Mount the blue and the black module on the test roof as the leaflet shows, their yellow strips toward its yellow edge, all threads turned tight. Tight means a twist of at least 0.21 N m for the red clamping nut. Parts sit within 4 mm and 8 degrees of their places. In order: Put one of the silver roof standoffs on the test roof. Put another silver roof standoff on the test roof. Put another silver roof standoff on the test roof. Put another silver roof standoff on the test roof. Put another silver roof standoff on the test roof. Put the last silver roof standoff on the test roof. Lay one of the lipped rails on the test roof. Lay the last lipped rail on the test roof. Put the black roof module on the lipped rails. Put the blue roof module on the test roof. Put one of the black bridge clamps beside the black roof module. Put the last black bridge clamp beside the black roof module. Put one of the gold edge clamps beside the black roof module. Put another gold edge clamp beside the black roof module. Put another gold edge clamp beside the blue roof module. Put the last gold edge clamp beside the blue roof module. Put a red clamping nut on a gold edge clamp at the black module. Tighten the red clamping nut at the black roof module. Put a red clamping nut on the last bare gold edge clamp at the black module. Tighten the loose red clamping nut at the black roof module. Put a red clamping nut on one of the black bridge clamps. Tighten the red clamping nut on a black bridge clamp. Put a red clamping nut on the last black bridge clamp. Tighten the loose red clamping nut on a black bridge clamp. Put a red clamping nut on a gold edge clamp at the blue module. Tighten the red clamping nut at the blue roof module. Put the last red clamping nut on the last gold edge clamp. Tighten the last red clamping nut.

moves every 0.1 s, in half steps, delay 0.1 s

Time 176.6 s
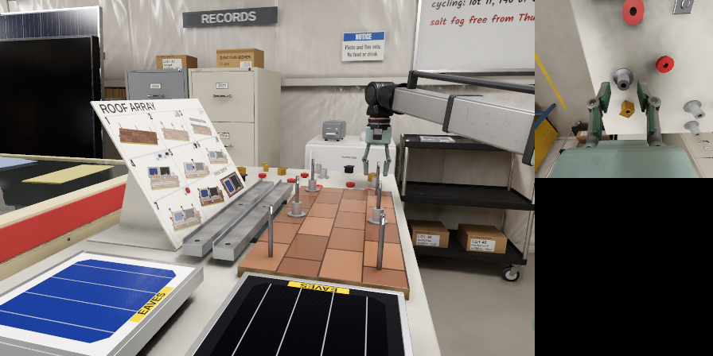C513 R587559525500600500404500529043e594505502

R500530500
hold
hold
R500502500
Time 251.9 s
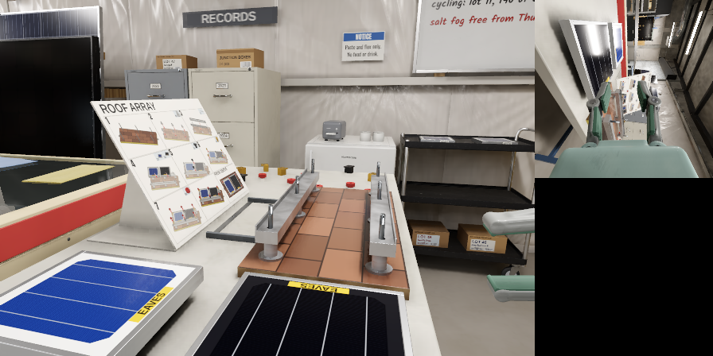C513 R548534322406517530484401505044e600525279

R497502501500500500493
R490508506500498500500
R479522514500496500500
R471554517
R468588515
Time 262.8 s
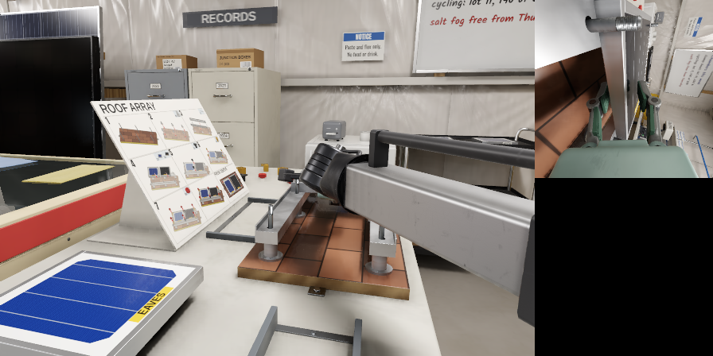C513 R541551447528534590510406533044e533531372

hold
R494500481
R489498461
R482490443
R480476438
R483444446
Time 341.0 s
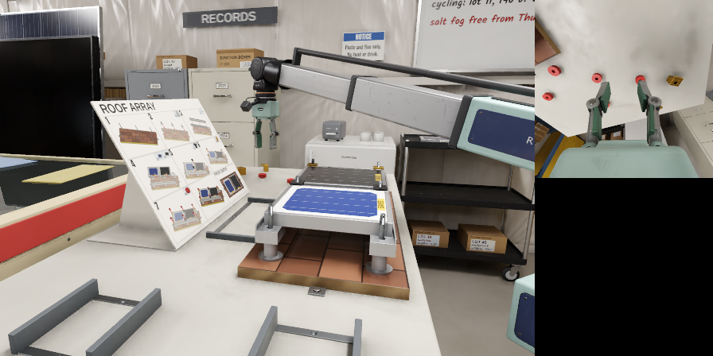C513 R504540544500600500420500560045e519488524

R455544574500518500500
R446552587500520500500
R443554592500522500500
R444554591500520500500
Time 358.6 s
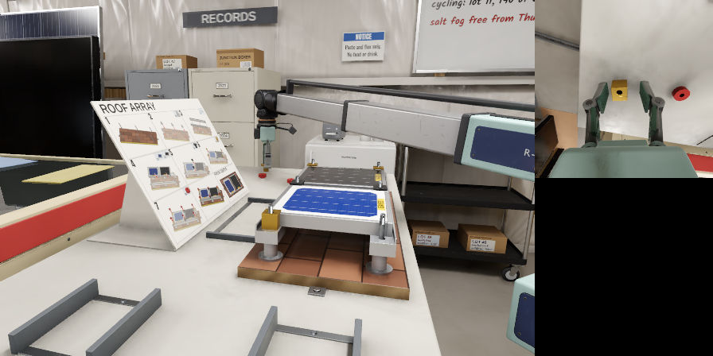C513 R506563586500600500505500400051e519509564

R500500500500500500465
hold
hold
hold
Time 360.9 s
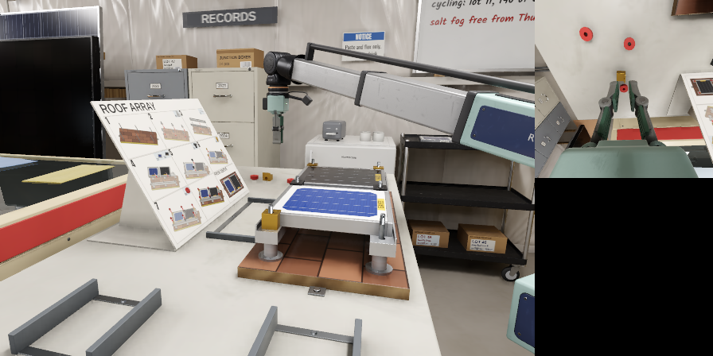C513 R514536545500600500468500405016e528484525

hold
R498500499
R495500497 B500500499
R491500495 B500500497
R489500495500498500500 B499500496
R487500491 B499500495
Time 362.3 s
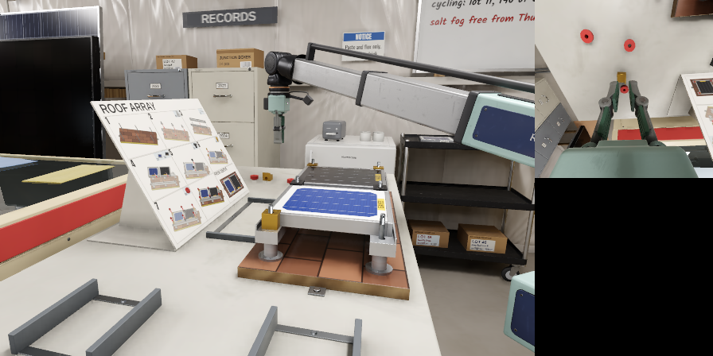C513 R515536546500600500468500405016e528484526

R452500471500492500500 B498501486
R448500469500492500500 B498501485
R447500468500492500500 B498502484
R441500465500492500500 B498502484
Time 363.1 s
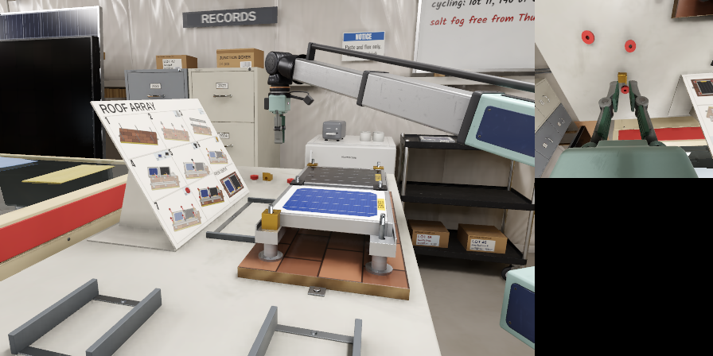C513 R515536546500600500468500405016e529484526

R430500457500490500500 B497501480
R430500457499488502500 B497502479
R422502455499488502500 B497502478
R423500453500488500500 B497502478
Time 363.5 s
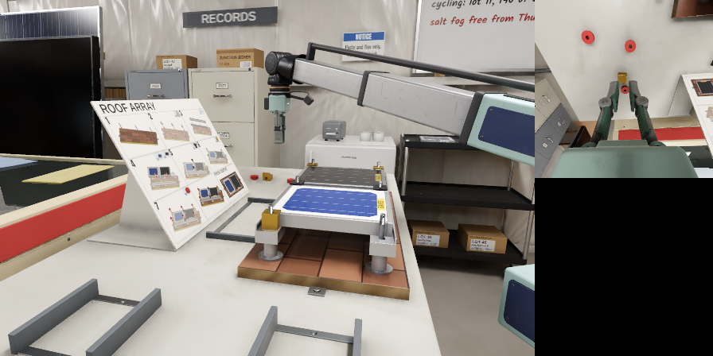C513 R515536546500600500468500405016e529484526

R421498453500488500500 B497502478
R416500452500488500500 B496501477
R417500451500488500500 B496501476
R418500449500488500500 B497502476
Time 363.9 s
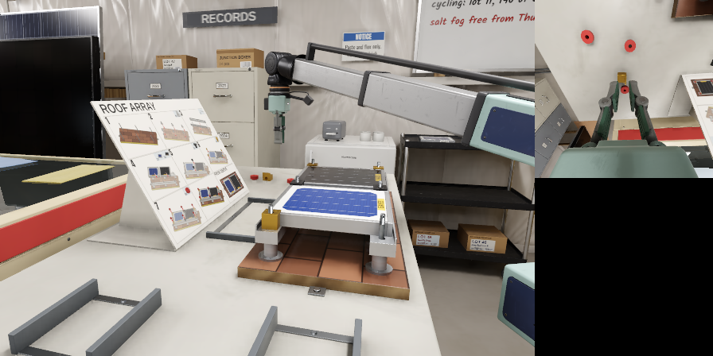C513 R515536546500600500468500405016e529484526

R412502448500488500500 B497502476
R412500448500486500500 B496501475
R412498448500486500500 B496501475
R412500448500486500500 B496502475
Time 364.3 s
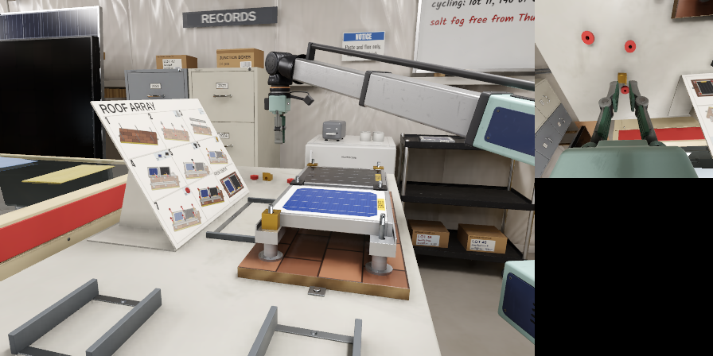C513 R515536546500600500468500405016e529484526

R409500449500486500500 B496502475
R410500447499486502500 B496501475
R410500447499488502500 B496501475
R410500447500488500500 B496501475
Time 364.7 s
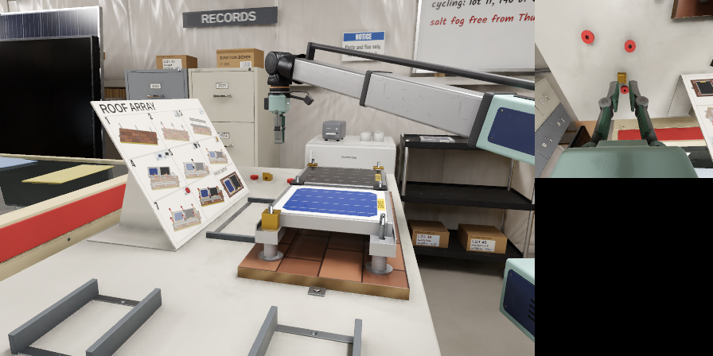C513 R515536546500600500468500405016e528484526

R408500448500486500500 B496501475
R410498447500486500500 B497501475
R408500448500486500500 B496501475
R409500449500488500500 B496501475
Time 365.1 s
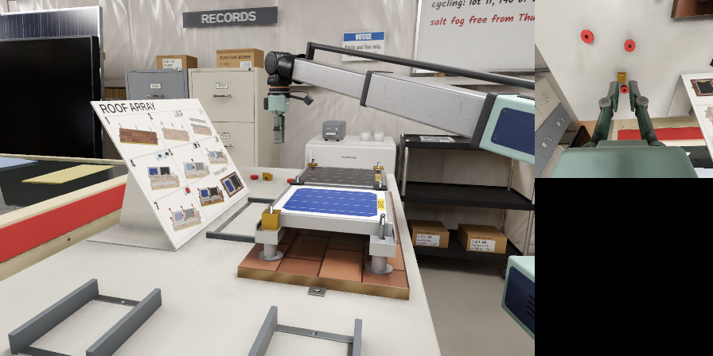C513 R515536546500600500468500405016e528484526

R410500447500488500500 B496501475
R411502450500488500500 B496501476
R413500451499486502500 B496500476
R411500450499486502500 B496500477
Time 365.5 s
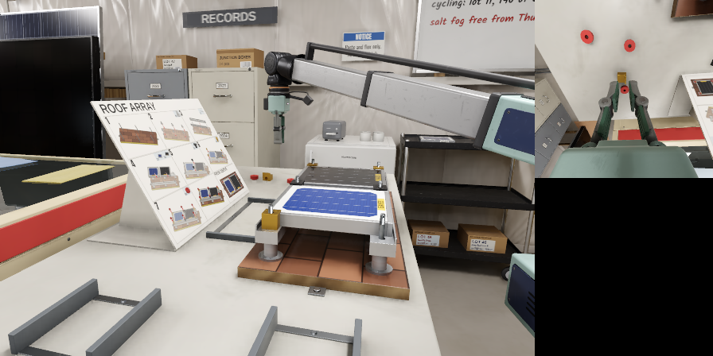C513 R515536546500600500468500405016e528484525

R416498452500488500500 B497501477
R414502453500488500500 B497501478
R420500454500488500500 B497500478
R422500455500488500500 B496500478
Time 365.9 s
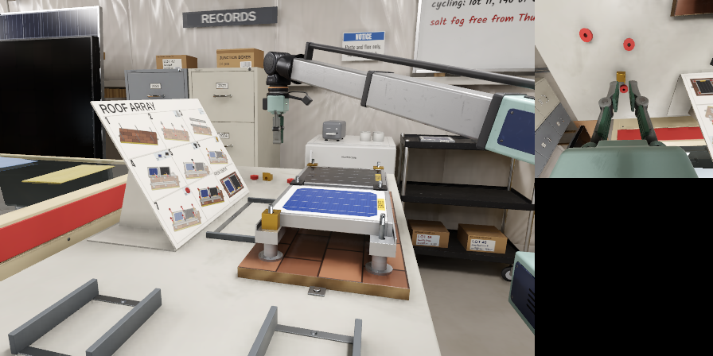C513 R514536545500600500468500405016e527484525

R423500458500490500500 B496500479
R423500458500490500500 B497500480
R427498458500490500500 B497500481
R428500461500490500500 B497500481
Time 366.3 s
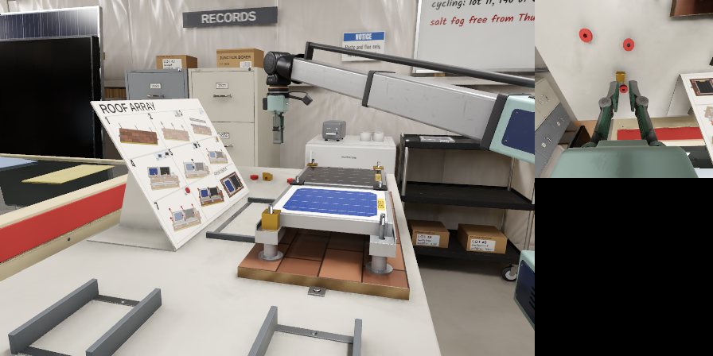C513 R514536545500600500468500405016e527484525

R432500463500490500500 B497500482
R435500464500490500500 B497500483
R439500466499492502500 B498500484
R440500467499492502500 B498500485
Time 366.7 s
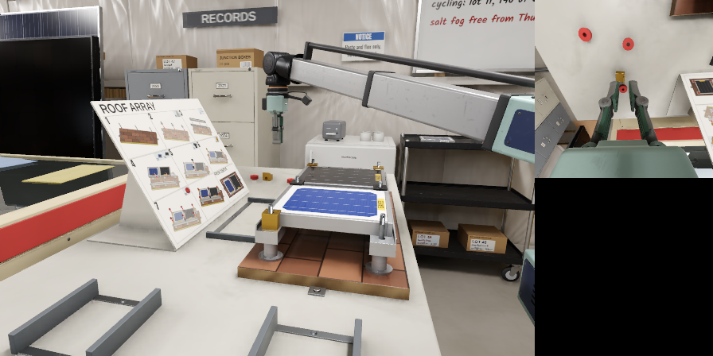C513 R513536545500600500469500405016e527484525

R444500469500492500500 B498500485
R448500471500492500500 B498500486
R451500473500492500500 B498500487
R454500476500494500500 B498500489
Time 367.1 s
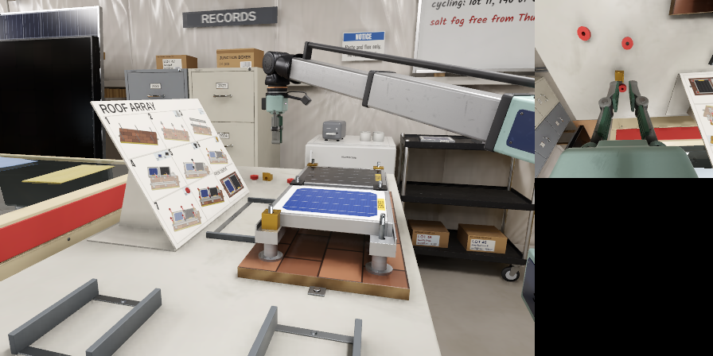C513 R513536545500600500469500405016e526484525

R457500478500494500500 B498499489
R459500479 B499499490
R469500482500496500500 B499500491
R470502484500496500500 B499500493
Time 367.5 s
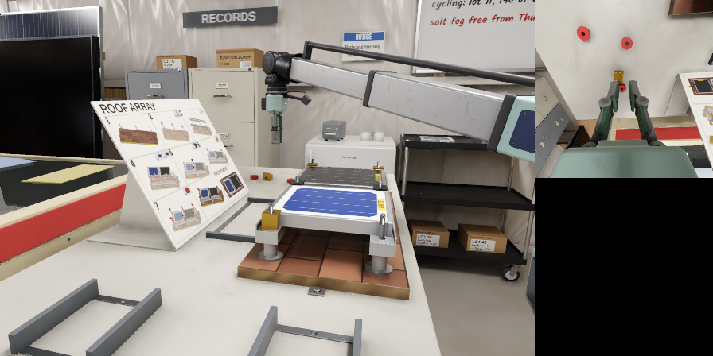C513 R513536545500600500469500405016e526484524

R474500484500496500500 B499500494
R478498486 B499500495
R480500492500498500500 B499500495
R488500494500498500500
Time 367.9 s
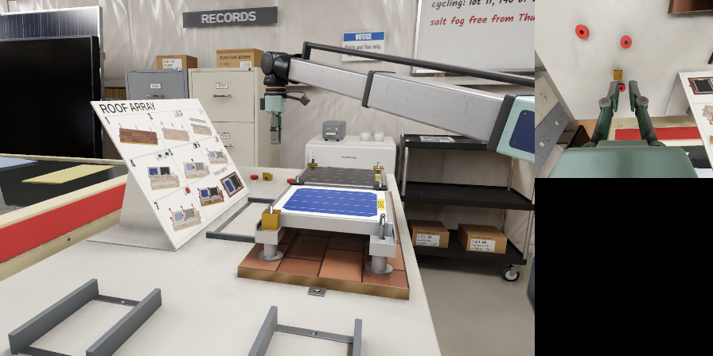C513 R512536544500600500469500405016e526484524

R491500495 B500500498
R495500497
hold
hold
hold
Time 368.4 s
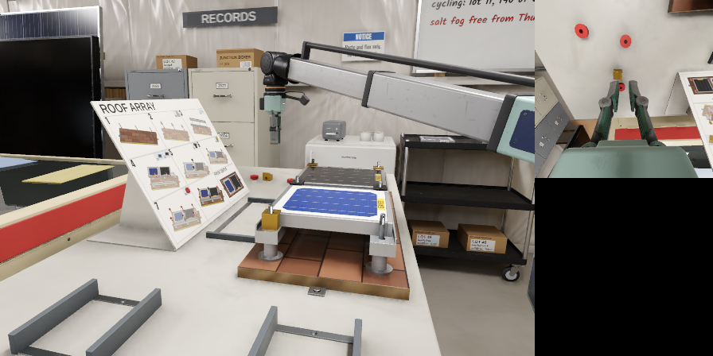C513 R512536544500600500469500405016e525484524

R497506501501514503520
R495514502504530506500
R490526502507556513500
R487536503510578516500
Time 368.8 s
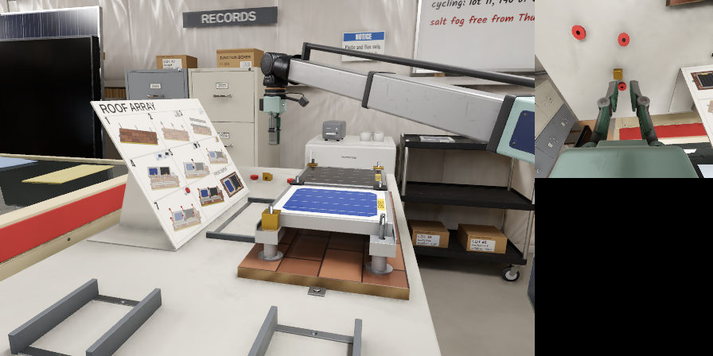C513 R511537544498600501460500408028e525485524

R485544503513592518500
R484546505516598517500
R482548504520600515500
R485546503521602511500
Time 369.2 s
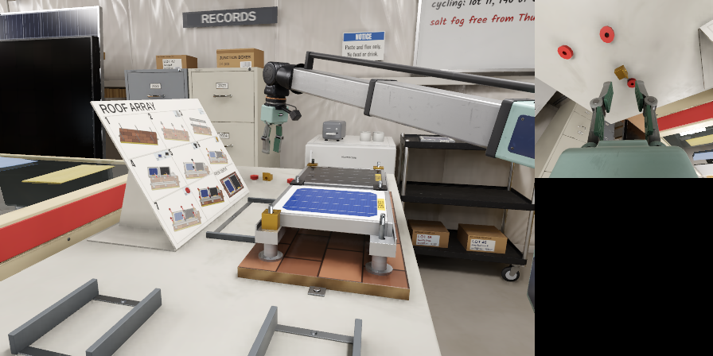C513 R508544545492599511420500440036e527491519

R485546503523602507500
R485546503524602506500
R487544504524600501500
R487540503522592500500
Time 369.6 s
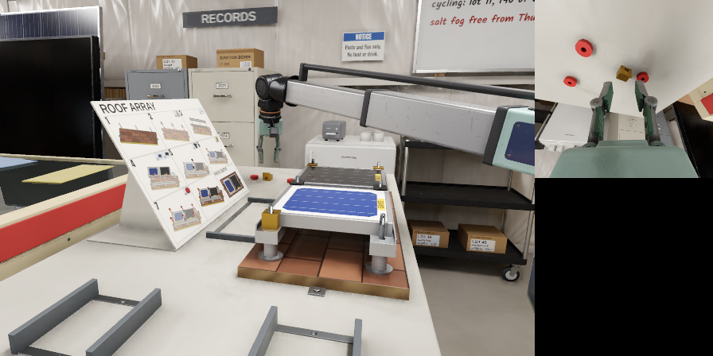C513 R506552546499596527400501494036e522499511

R490532502519572498500
R495524502513550497500
R496512500508530497500
hold
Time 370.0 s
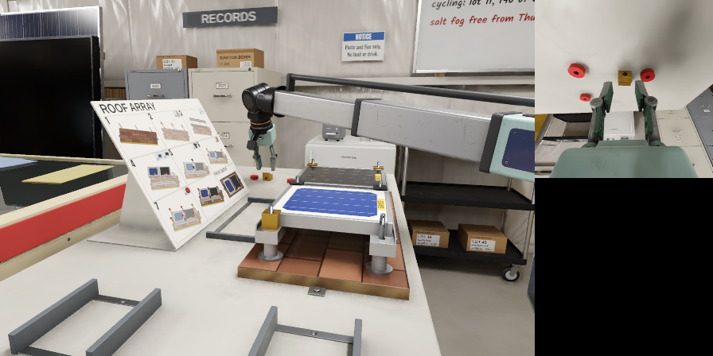C513 R504557546513593534406500534036e514506507

hold
R500502500500504500500
hold
hold
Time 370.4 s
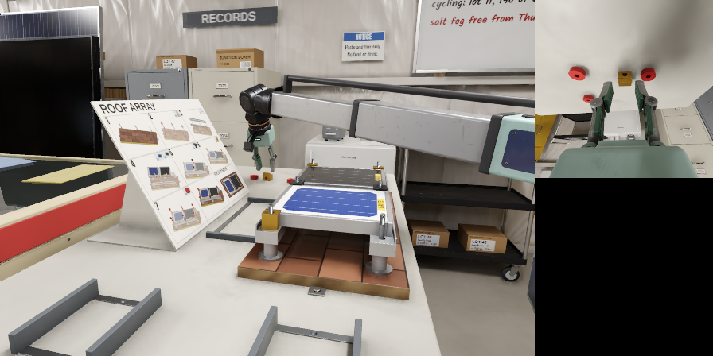C513 R504557546515593535408500538036e512507507

hold
R503508504
R505518507500502500500
R507530513500504500500
R508538515
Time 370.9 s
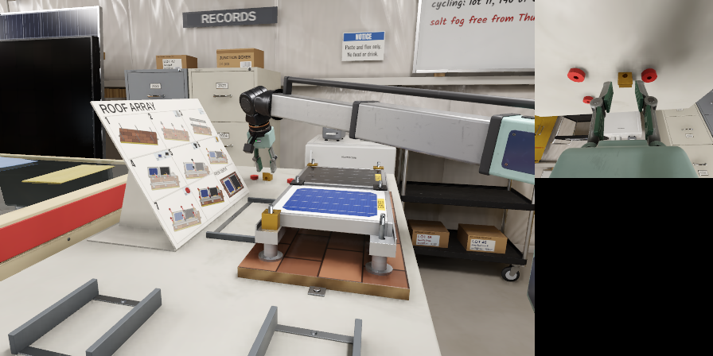C513 R505559546515593534408500539036e512508507

R507536513
R506528510
R502516505
R501508503
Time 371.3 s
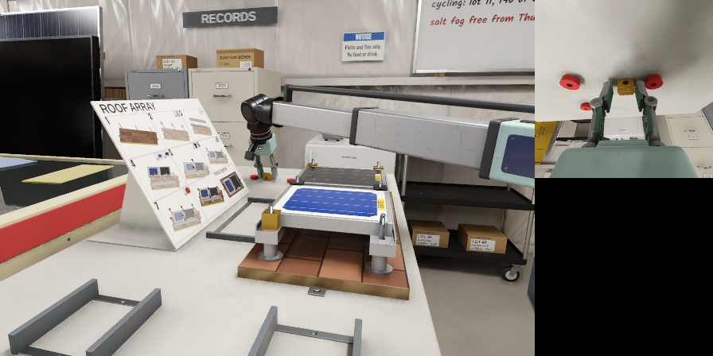C513 R506565549515593534409500540036e513513510

hold
R500500500500500500480
R500500500
hold
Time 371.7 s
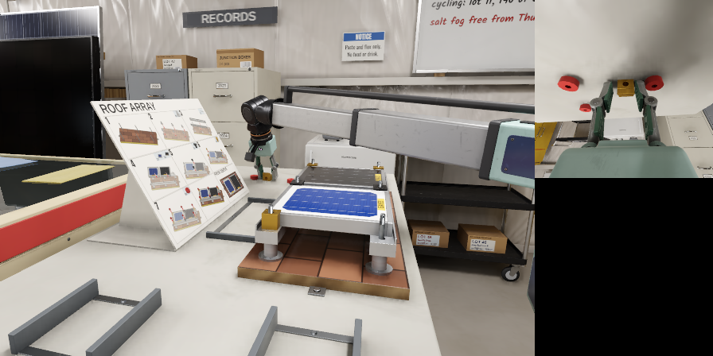C513 R506565549515593534409500540033e513514510

hold
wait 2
R500478500
R502454501497502501500
R508434502482508509500
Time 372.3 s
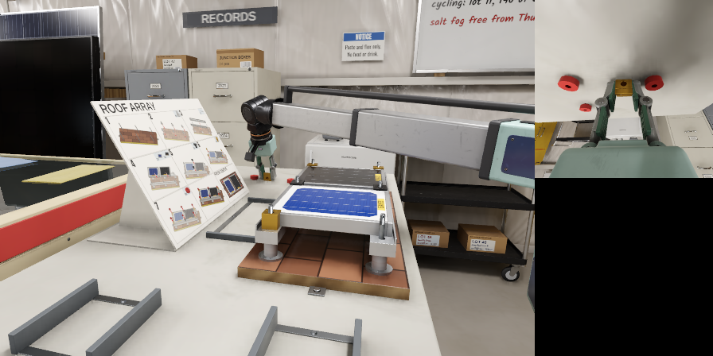C513 R506565549515593534409500540025e513514510

R516430504466516518500
R528454507441528532500
R534478508424536547500
R539496511413542559500
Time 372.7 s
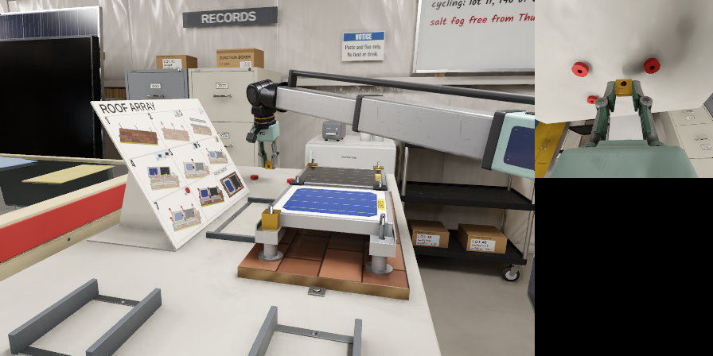C513 R508555549509598518412499548025e517502519

R540502514412544567500
R542500515415544573500
R542500515419544580500
R543498518425544585500
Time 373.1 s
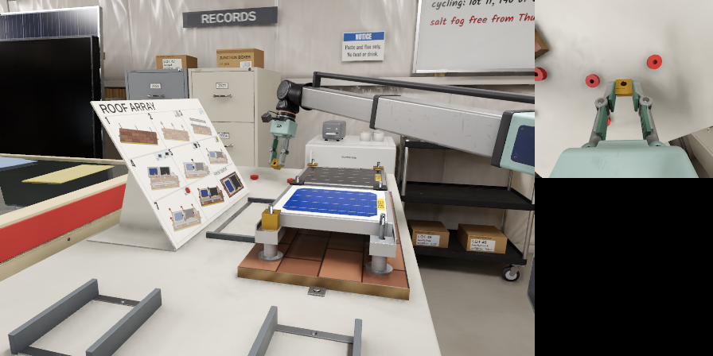C513 R514555551473592473427499568025e541505545

R542500519431544586500
R536510518445538575500
R527524514461530559500
R517538506477518536500
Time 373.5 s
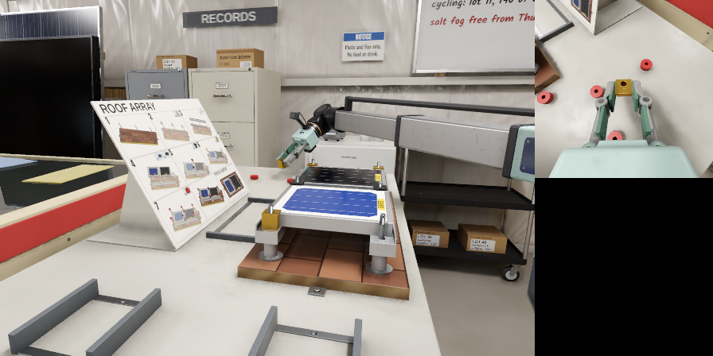C513 R521555554429554455446499584025e569524556

R510546503
R504546502
R500544500499502502519
R500530500
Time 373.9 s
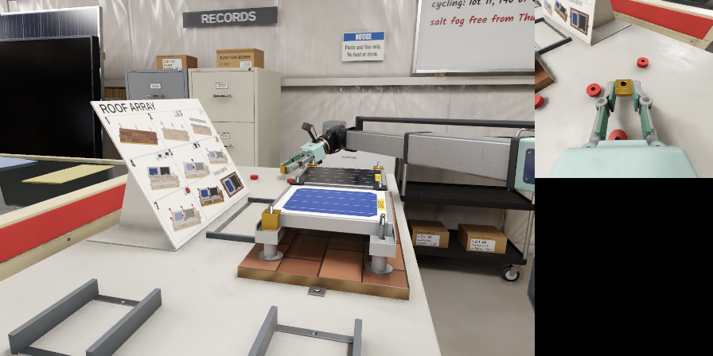C513 R523561555418538456453500588025e577539556

R500516500500500500500
hold
hold
hold
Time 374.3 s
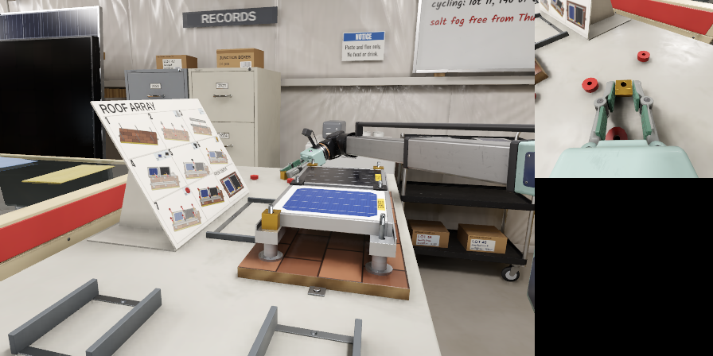C513 R523565555418537456453500588035e577542556

hold
hold
R500480500
R500460500501500498500
R496442498509500482500
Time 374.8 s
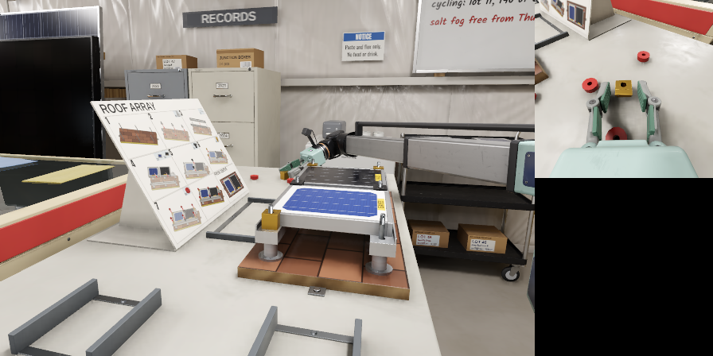C513 R523564555418538456453500588044e577542556

R496440495518500464500
R490456493532500442500
R489480495541500424500
R489498495548500412500
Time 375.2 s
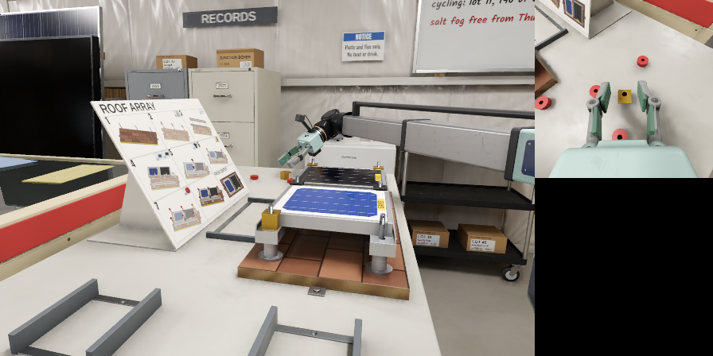C513 R522556554429559462453500588044e572526553

R489504495550502407500
R491504495551502405500
R493502496548502410500
R494500499539500428500
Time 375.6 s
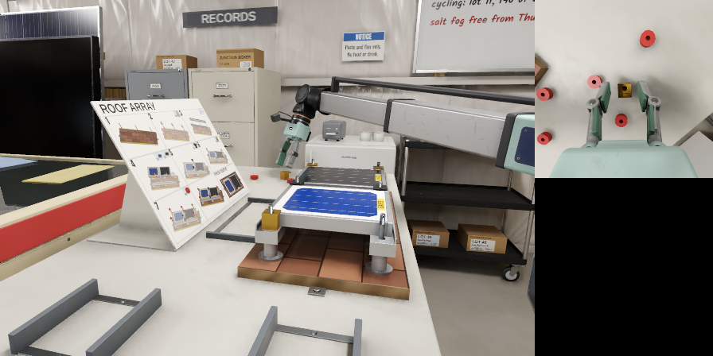C513 R520556553470594484453500588044e551507542

R496500500527500448500
R498500499516500470500
R498502499508500484500
hold
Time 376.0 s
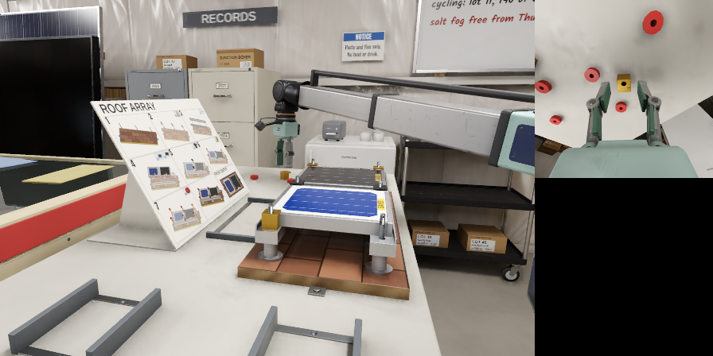C513 R519556553498600499453500589044e534502533

R500500500502500496500
hold
hold
hold
R498508499
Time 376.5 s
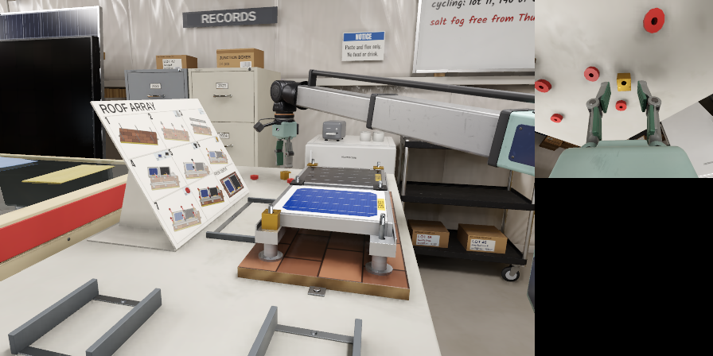C513 R519556553500600500453500589044e532502532

R498516499
R498530499
R500536500
R500534500
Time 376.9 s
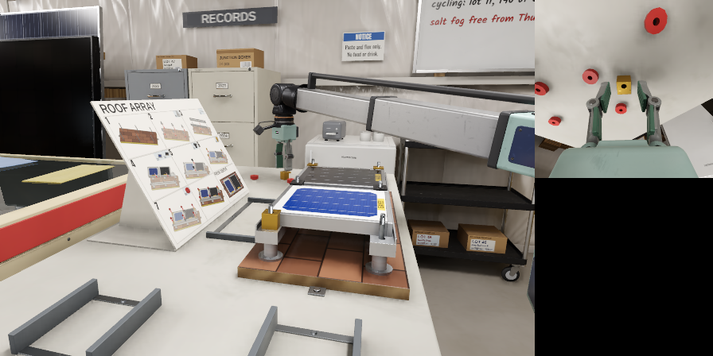C513 R519559553500600500453500589044e532504532

R500526500
R500516500
hold
hold
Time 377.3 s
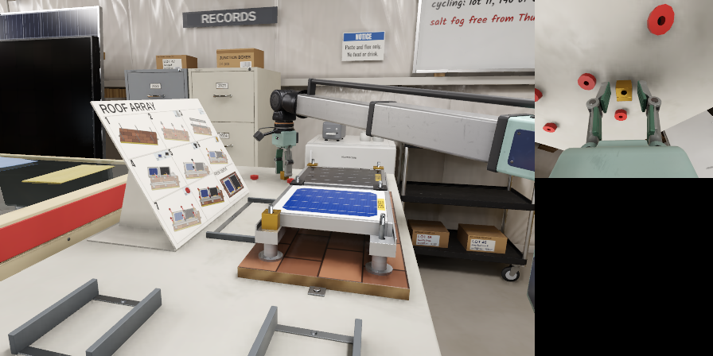C513 R519563553500600500453500589044e532509532

R500500500500500500472
hold
hold
hold
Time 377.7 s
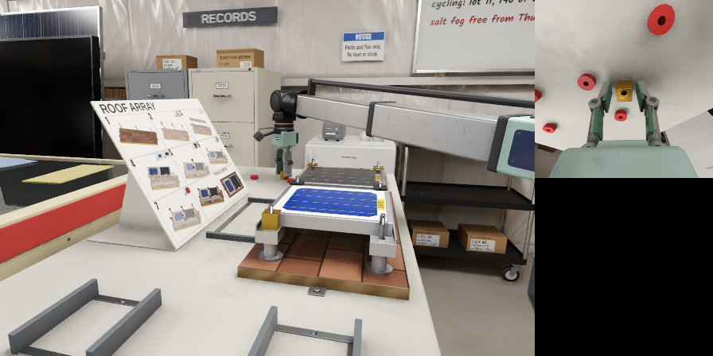C513 R519564553500600500453500589031e532509532

hold
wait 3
R500478500
R499454497
R501424485500498500500
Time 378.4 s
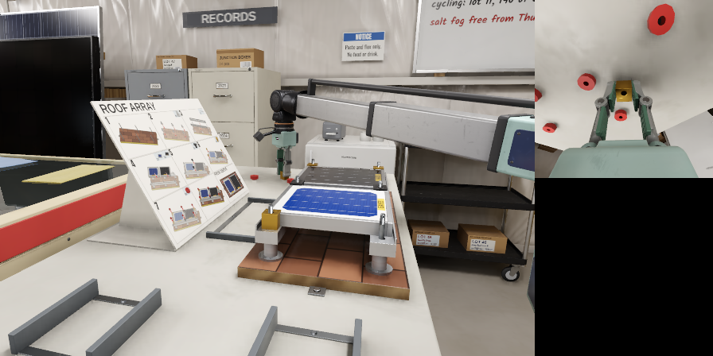C513 R519563553500600500453500589025e532508532

R503406468500496500500
R510404438500492500500
R514412408500488500500
R518424386500484500500
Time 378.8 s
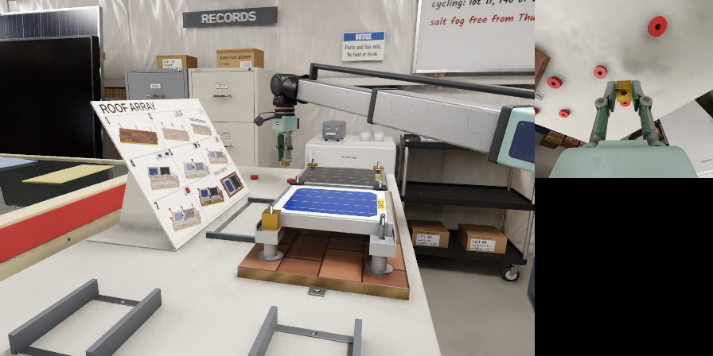C513 R519549548500600500452500588025e532496527

R519434375500482500500
R519446368500482500500
R519460363498482499500
R520474362498482499500
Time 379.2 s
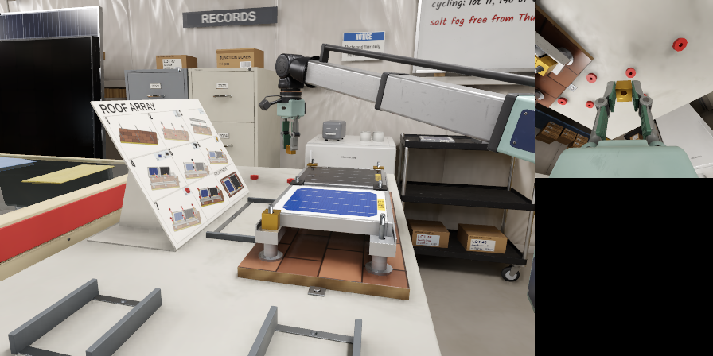C513 R522538529500600501444499583025e536486508

R520486360498482499500
R521494358500482500500
R522498356500482500500
R520500355500480500500
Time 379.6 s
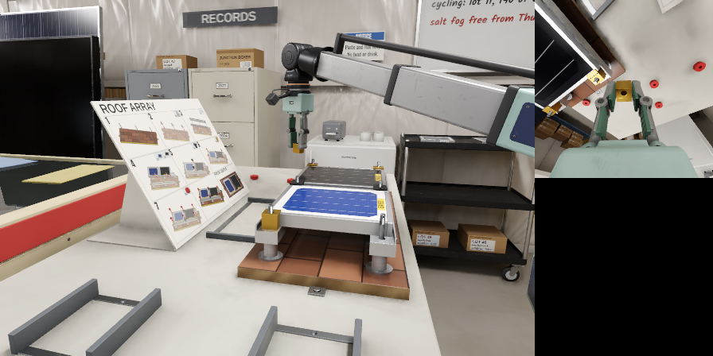C513 R526534505500600500435500576025e540483486

R521500358498480499500
R520500357498480499500
R521500358498482499500
R520502355500482500500
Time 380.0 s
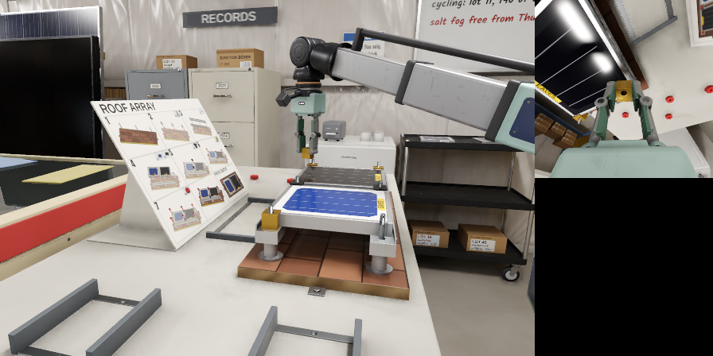C513 R529534482500600501427500568025e545484463

R521502358500482500500
R521502358499482502500
R521500358497480501500
R521500358498480499500
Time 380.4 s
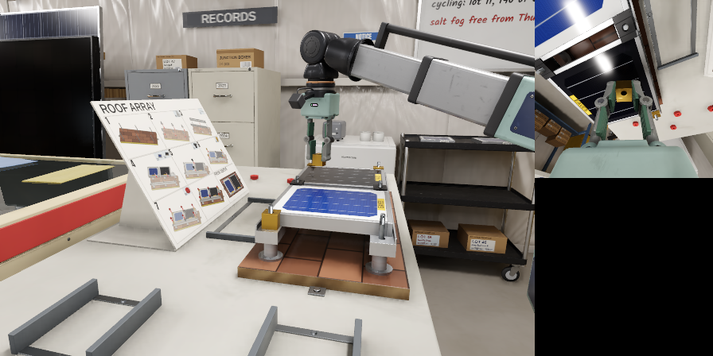C513 R532534458500600501420499560025e549485440

R520500357498480499500
R520500357498482499500
R522502356498482499500
R522502356500482500500
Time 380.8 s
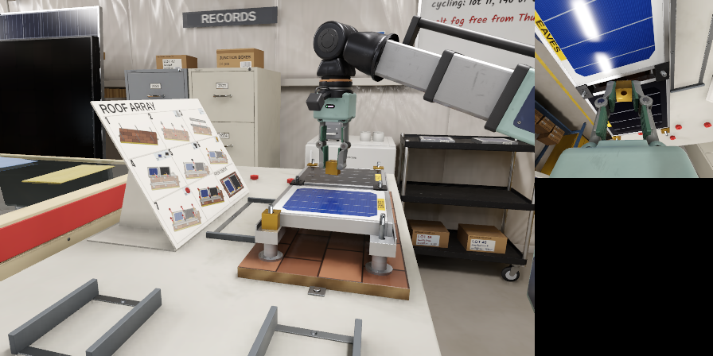C513 R536534434500600501414500551025e554486419

R521502358499480502500
R521500358499480502500
R521500358498482499500
R520502360498482499500
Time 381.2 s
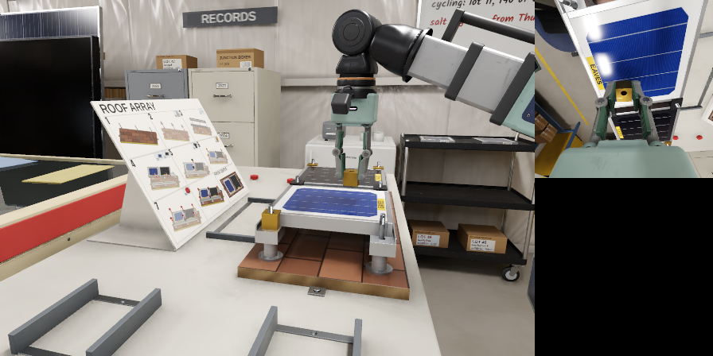C513 R539535410500600501409499541025e559487397

R519500366498482499500
R516502394497486501500
R512500425497490501500
R506500458
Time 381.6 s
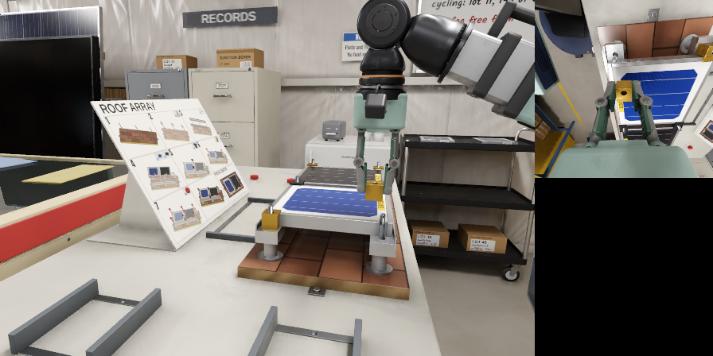C513 R543535388500600501405500532025e563488379

R502500479
R501500489
hold
hold
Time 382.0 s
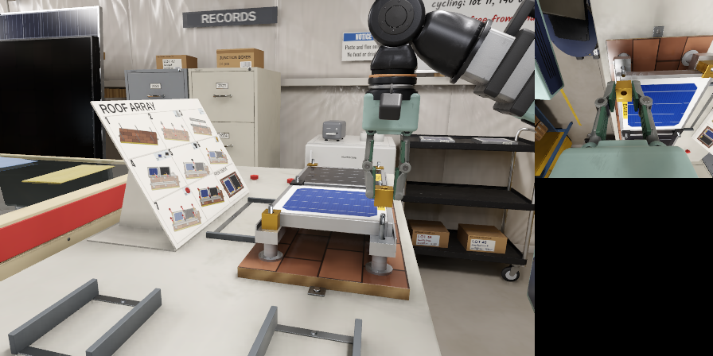C513 R543535382500600500405500530025e565488374

hold
hold
R488500501
R474500502
R446502504
